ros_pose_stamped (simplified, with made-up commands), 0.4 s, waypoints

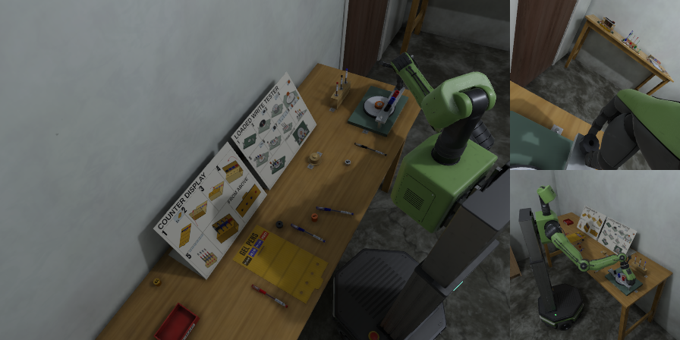R 548 -555 96, 0 0 -100, 23 -97 0, 12, tips 10 26 125, 20 62 126, 7 45 69, -10 41 61. Base. Camera -174 675 1294, 53 -29 -80, -60 -79 -11
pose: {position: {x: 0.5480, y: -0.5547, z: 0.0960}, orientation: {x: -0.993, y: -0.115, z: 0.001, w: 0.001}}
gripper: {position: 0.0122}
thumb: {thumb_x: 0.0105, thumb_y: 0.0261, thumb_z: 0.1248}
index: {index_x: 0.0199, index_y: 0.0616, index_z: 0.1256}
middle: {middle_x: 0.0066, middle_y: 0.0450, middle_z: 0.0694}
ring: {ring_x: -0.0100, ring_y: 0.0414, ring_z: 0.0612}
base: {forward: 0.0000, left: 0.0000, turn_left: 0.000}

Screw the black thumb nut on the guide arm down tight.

pose: {position: {x: 0.5485, y: -0.5544, z: 0.0961}, orientation: {x: -0.994, y: -0.111, z: -0.001, w: 0.003}}
gripper: {position: 0.0172}
thumb: {thumb_x: 0.0162, thumb_y: 0.0216, thumb_z: 0.1246}
index: {index_x: 0.0153, index_y: 0.0672, index_z: 0.1256}
middle: {middle_x: 0.0066, middle_y: 0.0449, middle_z: 0.0694}
ring: {ring_x: -0.0101, ring_y: 0.0413, ring_z: 0.0613}
base: {forward: 0.0006, left: 0.0000, turn_left: 0.001}
